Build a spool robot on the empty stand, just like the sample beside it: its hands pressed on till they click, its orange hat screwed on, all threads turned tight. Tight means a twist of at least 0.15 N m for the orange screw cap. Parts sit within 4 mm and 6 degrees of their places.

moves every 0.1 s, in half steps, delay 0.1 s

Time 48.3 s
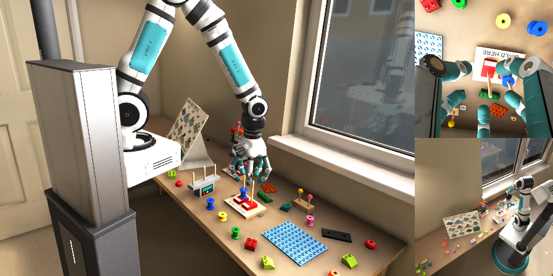C521 R539613463500600501517499598061t500462646i536488646m523531646r477531646l464488646e481469450

R503566437497516501500
R502556472498508499500
R498532492498504499500
hold
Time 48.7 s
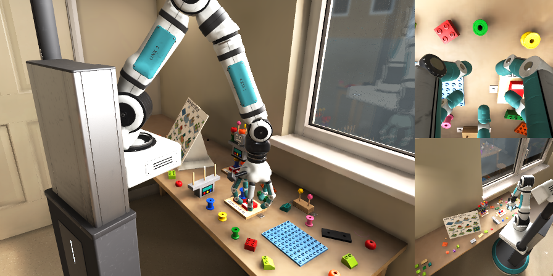C521 R541627445500600501531499595061t500462646i536488646m523531646r477531646l464488646e492475445

R498500499
hold
B500501500
B500508500
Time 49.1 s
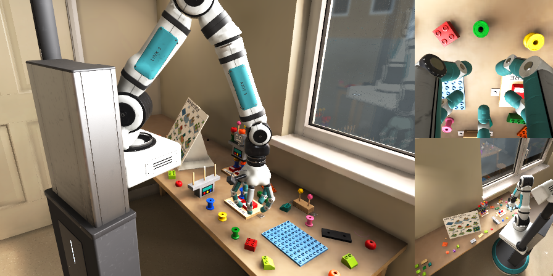C521 R540628445500600500532500595061t500462646i536488646m523531646r477531646l464488646e494475445

B499521500
B499536500
B499548500
B499555500
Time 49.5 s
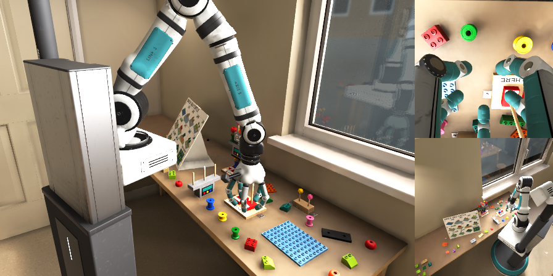C521 R534629449500600500532500595061t500462646i536488646m523531646r477531646l464488646e487475450

B498558500
B498556500
B498550500
B499540500
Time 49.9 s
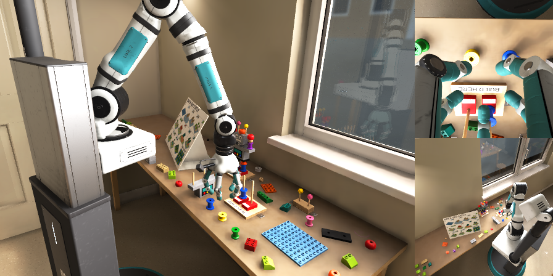C521 R517628464500600500532500595061t500462646i536488646m523531646r477531646l464488646e468475466

B499527500
B500512500
hold
hold
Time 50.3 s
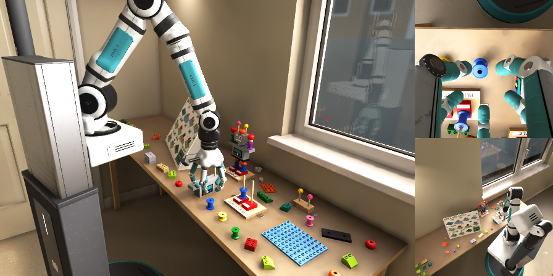C521 R504628474500600500532500595061t500462646i536488646m523531646r477531646l464488646e458476474

hold
hold
hold
hold
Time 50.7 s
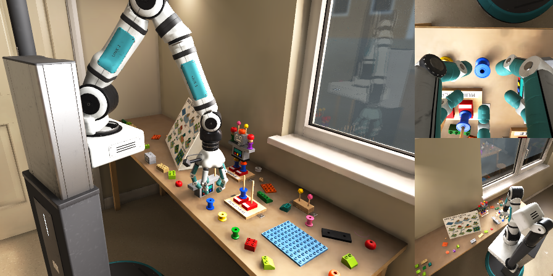C521 R505629473500600500532500595061t500462646i536488646m523531646r477531646l464488646e458475474

hold
hold
R499510497500504500500
R501522496500508500500
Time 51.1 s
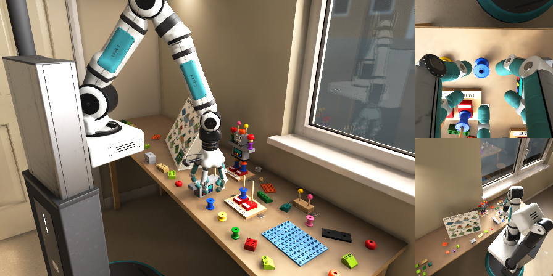C521 R505628474500600500532500595061t500462646i536488646m523531646r477531646l464488646e458475474

R501528496500510500500
R501526496500510500500
R499514497
R498504499
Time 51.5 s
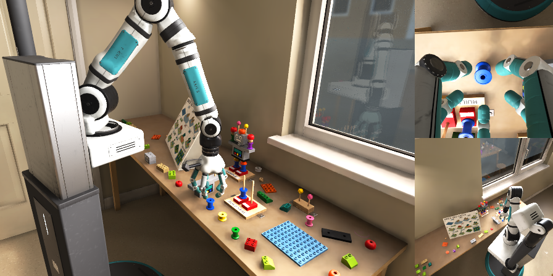C521 R505634473500600500538500592061t500462646i536488646m523531646r477531646l464488646e463479474

hold
hold
R500508500t500501500i499500500m499499500r501499500l501501500
R502518501t500504500i496501500m497496500r503497500l504502500
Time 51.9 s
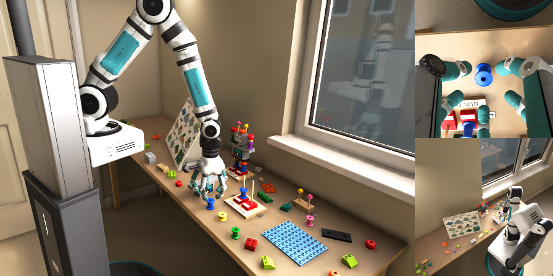C521 R505635473500600500539500592061t500462646i536488646m523531646r477531646l464488646e464479473

R503528502
R502532501t500504500i496502500m497496500r502496500l504501500
R500536500t500504500i496502500m497496500r502496500l504501500
R501536498t500504500i496502500m497496500r502496500l504501500
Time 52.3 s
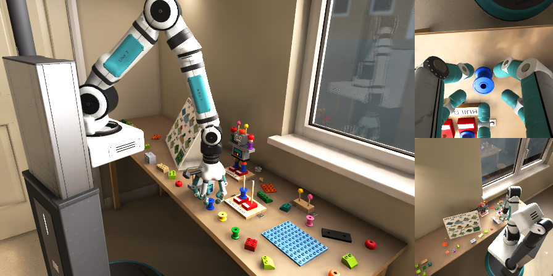C521 R506641473500600500539500592053t500466646i533489646m520528646r480528646l467490646e469483474

R500530500t500504500i495501500m497496500r503497500l504501500
R498522499t500504500i495501500m497496500r503497500l504501500
Rt500504500i495501500m497496500r503497500l504501500
Rt500504500i495502500m497496500r503496500l504501500
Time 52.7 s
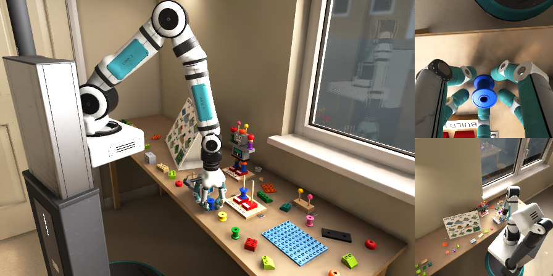C521 R506648473500600500539500592042t500471646i527491647m516523647r483524646l472491646e474488473

Rt500504500i495502500m497496500r502496500l504501500
Rt500504500i495502500m497496500r502496500l504501500
Rt500504500i495502500m497496500r503496500l505502500
Rt500504500i495502500m497496500r503496500l505502500
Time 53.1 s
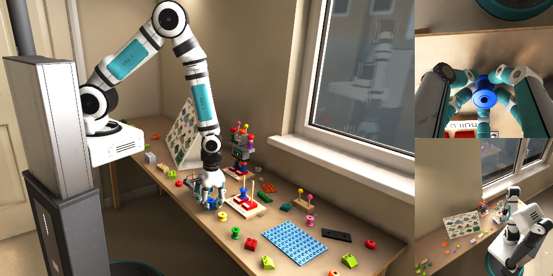C521 R506648473500600500539500592031t500476646i521493647m513518647r485520646l477492647e474489473

Rt500504500i495502500m497496500r503496500l505502500
Rt500504500i495501500m497496500r503496500l505502500
Rt500504500i495501500m497495500r503496500l505502500
Rt500504500i494501500m497495500r503496500l505502500
